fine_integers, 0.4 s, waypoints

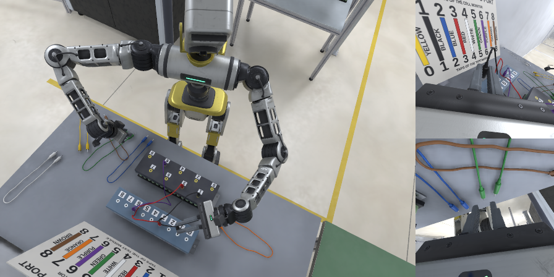R 240 -284 60, -44 23 -87, -46 -89 0, 23. L 621 63 257, 41 -89 -22, -91 -42 0, 12. Base. Camera 717 92 1102, -46 0 -89, -19 98 9
23970,-28434,5972,-28376,6986,7558,2349,62134,6297,25716,17114,-10969,13778,1171,0,0,0

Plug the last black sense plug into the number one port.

23970,-28435,5952,-28378,6985,7571,2349,62624,6068,16377,17142,-10986,13767,0,4,-7,2
